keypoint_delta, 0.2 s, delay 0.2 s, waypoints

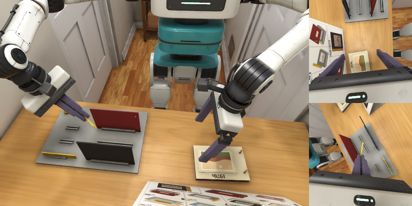R -230 521 398, 36 93 13, -66 35 -66, 2. L 133 553 336, -26 96 2, 6 0 100, 128. Base. Camera 686, -1 76 65, 100 2 0

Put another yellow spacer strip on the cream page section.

R543494508551472475553476494 L425454524435470507430471507 B500500500
